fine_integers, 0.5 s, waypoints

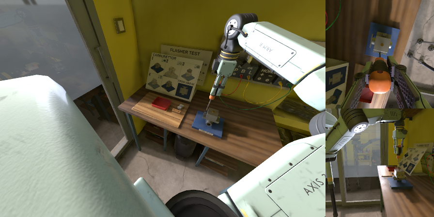R 718 174 1053, 1 -1 -100, -87 -49 -1, 31. Base. Camera 216 56 1352, 52 50 -69, 69 -73 0
71770,17436,105296,27084,-15874,236,3056,0,0,0

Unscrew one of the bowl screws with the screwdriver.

71844,17549,104444,29235,-11357,303,2169,6,3,1
